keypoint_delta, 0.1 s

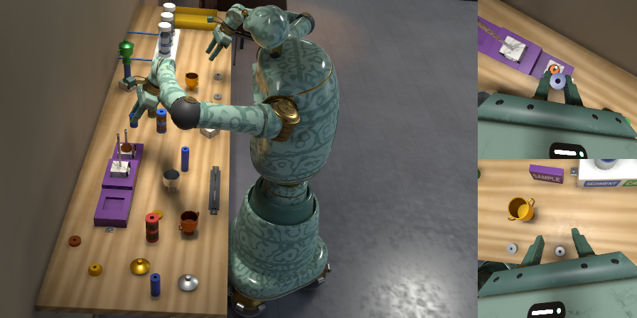R -26 1142 2101, -49 86 -13, -26 0 97, 54. L -267 1081 1503, -48 87 -13, -26 1 97, 26. Base. Camera 1259, 6 63 77, 100 -9 0

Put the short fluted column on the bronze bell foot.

R500500500 L487504495506499475493499525 B500500500
